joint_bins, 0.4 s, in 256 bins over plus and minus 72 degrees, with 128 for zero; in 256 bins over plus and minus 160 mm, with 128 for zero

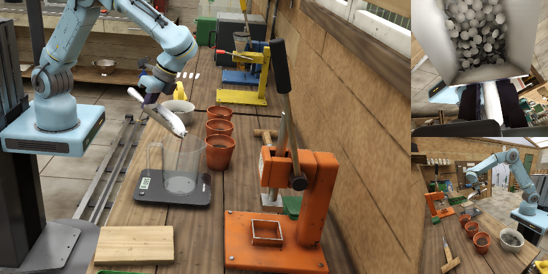R joints 31 30 2 86 -47 101 -29, 456 -283 243, -40 -8 -91, -40 -88 25, 17. Torso joints 541. Camera 628 -1308 668, 0 89 -45, 100 4 7

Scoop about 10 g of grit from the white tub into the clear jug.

114 140 117 114 91 160 105 0 128
